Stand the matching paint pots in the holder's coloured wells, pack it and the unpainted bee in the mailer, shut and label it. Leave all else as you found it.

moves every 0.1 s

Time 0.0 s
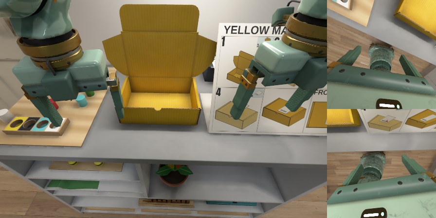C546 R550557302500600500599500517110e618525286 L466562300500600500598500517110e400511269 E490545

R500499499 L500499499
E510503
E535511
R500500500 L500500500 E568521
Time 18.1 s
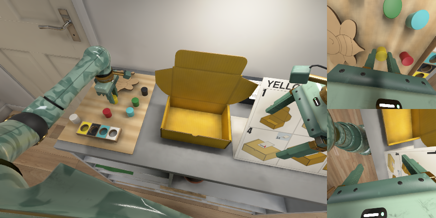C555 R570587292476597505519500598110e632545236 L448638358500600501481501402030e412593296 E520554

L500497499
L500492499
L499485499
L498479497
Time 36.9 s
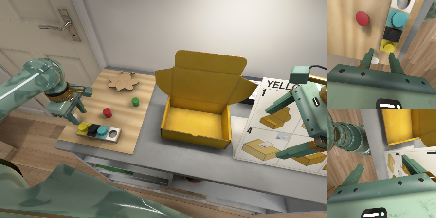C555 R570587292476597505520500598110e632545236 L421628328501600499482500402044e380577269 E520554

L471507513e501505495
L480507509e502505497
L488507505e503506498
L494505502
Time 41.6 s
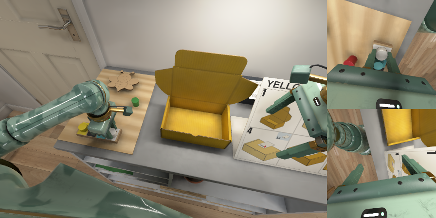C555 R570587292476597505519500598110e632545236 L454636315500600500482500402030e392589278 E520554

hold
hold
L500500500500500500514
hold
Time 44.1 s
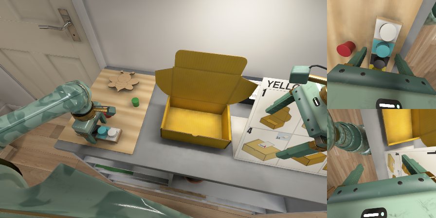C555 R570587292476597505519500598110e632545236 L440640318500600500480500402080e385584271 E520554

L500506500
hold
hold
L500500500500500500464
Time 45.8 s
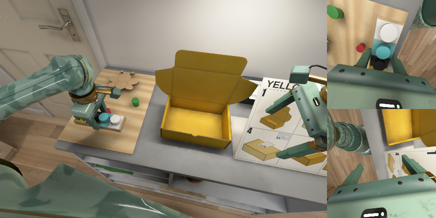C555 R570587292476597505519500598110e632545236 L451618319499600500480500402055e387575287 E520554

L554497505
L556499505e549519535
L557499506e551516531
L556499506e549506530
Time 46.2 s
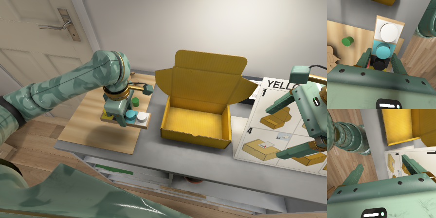C555 R570587292476597505519500598110e632545236 L474618321499600499480499402055e407582303 E520554

L556499505e549500529
L556499505
L556499505
L556499505
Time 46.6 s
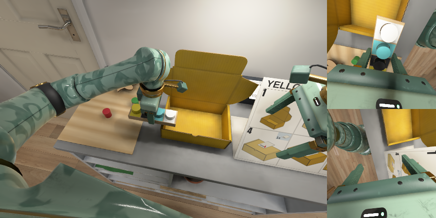C555 R570587292476597505519500598110e632544236 L497618323498600500480499402055e429582313 E520554

L555499505e551496510
L555500505
L554502505
L549505504
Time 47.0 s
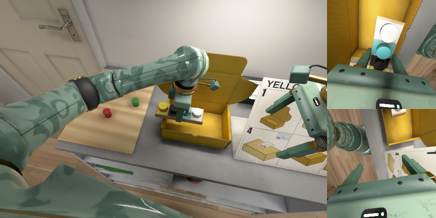C555 R570587292476597505519500598110e632545236 L518618325498600500480499402055e452580316 E520554

L542505503
L530505502
L518503502
L508502501
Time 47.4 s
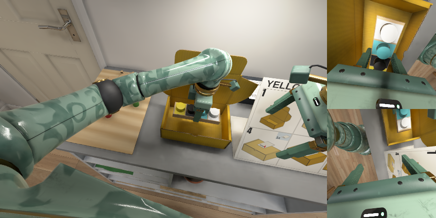C555 R570587292476597505519500598110e632545236 L534620327498600500480500402055e465580313 E520554

hold
hold
hold
L500505500
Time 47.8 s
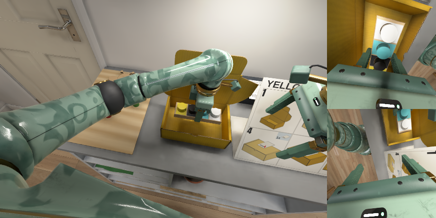C555 R570587292476597505519500598110e632545236 L535621327499600500480500402055e466581313 E520554

L501512500e502511492
L501521499500499499500
L501528499
L501532499
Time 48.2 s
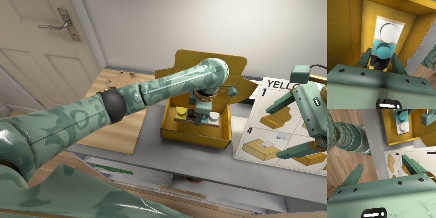C555 R570587292476597505519500598110e632545236 L536629327500600500481500402055e466586309 E520554

L500531499
L500525500
L500517500
L500509499
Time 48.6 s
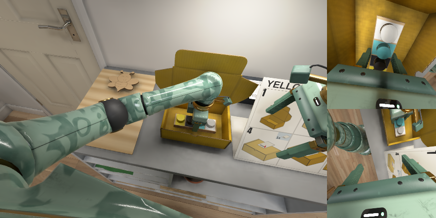C555 R570587292476597505519500598110e632545236 L536640327500600500481500402055e467590305 E520554

L500503499
hold
hold
L500499500
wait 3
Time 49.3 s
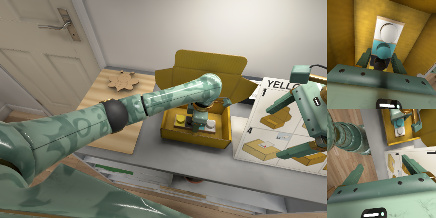C555 R570587292476597505519500598110e632545236 L536641327500600500481500402055e467590305 E520554

L500500499500500500517
hold
hold
hold
L499497500
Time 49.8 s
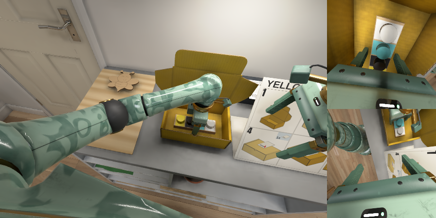C555 R570587292476597505519500598110e632545236 L536641327500600500481500402072e467590305 E520554

L499492499
L499485499
L498475498
L494468499
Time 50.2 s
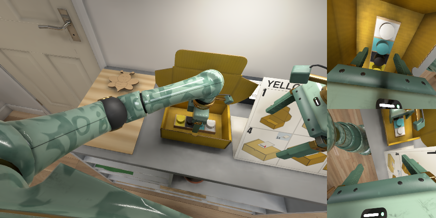C555 R570587292476597505519500598110e632545236 L536635327500600500481500402072e466589307 E520554

L487467500
L477471502
L465480504500500500500
L456489507
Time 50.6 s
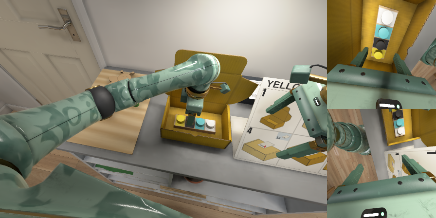C555 R570587292476597505519500598110e632545236 L526623328501600501481501402072e456585313 E520554

L449495508e453500504
L447499509e452501499
L446500509e451500496
L445500509e451498494
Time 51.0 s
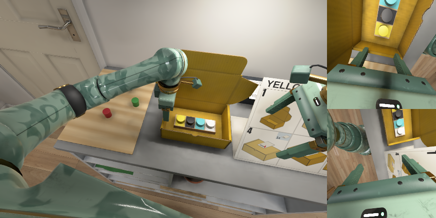C555 R570587292476597505519500598110e632545236 L508622331501600501481501402072e436585313 E520554

L445500509e452496491
L445500509e453495488
L445499509e455494485
L447500511499500501504e460493485
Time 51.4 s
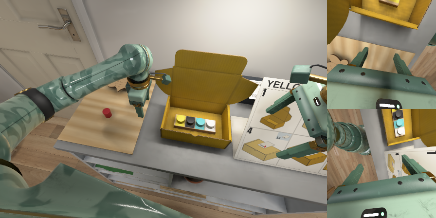C555 R570587292476597505519500598110e632545236 L482622336501600501481501402072e416583308 E520554

L452501515e468493486
L459503522500500501513
L468505530
L477506538500500500509
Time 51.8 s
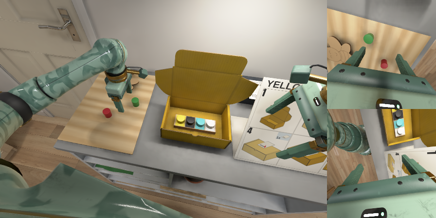C555 R570587292476597505519500598110e632545236 L464623345500600500481500402087e406581303 E520554

L487508545
L496509550
L503509552
L507508549
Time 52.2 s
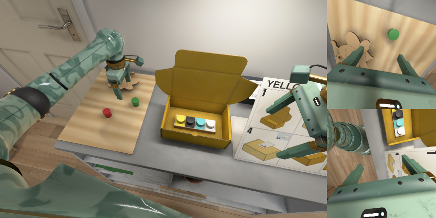C555 R570587292476597505520500598110e632545236 L461627366501600499481499402096e417582309 E520554

L508507543
L508505534501500500503
L506503524
L504501515
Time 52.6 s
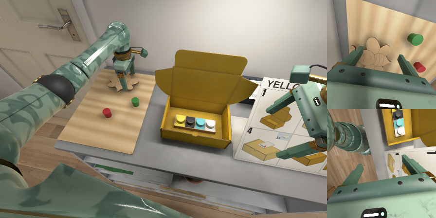C555 R570587292476597505520500598110e632545236 L464630381501600498480499402099e431578316 E520554

hold
hold
L501499500
hold
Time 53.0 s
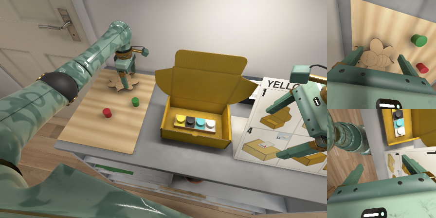C555 R570587292476597505519500598110e632545236 L465630382501600500480500402099e433577317 E520554

hold
hold
hold
L501506499
L502512499
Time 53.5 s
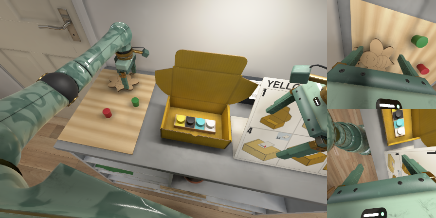C555 R570587292476597505519500598110e632545236 L465631383501600500480500402099e433578317 E520554

L503519499501500501500
L503522499
L501519498
L500512499
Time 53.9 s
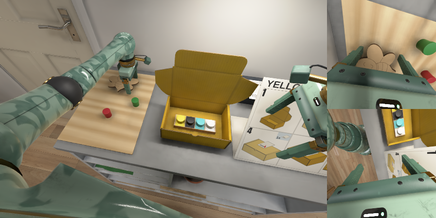C555 R570587292476597505520500598110e632545236 L466640382500600500481500402099e435580316 E520554

L500505500
hold
hold
L500499499500500500461
hold
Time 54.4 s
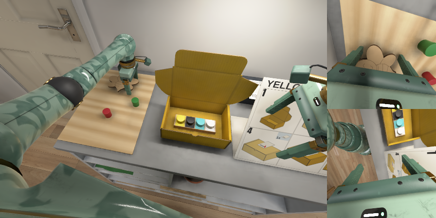C555 R570587292476597505519500598110e632545236 L466641382500600501480501402088e436580316 E520554

hold
hold
L500498500
L500494500
L500487499
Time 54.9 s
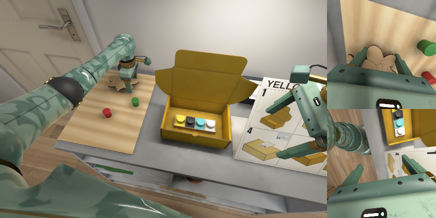C555 R570587292476597505519500598110e632545236 L466640382500600500480500402075e436580316 E520554

L499481494
L497477487
L495477477
L493479468
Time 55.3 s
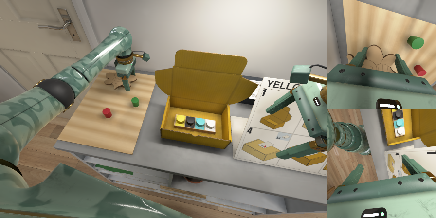C555 R570587292476597505519500598110e632545236 L465631377500600501481501402075e428581314 E520554

L491484458e465508482
L491489451
L491492449
L493493450
